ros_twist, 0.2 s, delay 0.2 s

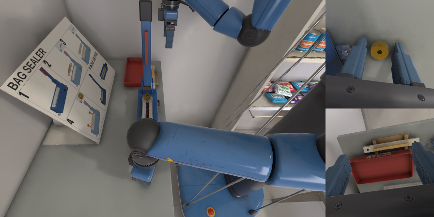R 339 -409 200, 1 0 -100, 0 100 0, 94. L 432 95 16, 0 0 -100, 32 95 0, 40. Base. Camera 423 260 518, -8 -65 -76, -100 7 5

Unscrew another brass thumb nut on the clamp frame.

right_twist: {linear: {x: 0.000, y: 0.000, z: 0.000}, angular: {x: 0.00, y: 0.00, z: 0.00}}
right_gripper: {position: 0.094}
left_twist: {linear: {x: 0.001, y: -0.042, z: 0.153}, angular: {x: 0.00, y: -0.01, z: -0.96}}
left_gripper: {position: 0.040}
cmd_vel: {linear: {x: 0.000, y: 0.000}, angular: {z: 0.00}}
